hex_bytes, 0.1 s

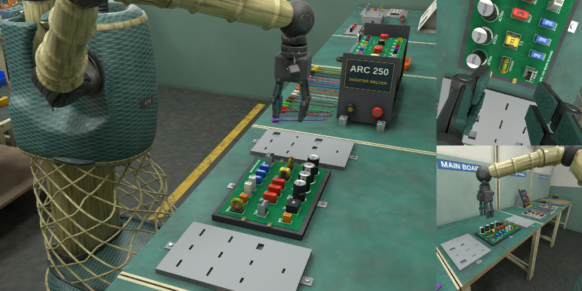R 181 469 1189, 0 100 0, -92 0 38, 52. Base. Camera 639, 0 43 90, 100 0 0

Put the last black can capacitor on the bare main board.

done
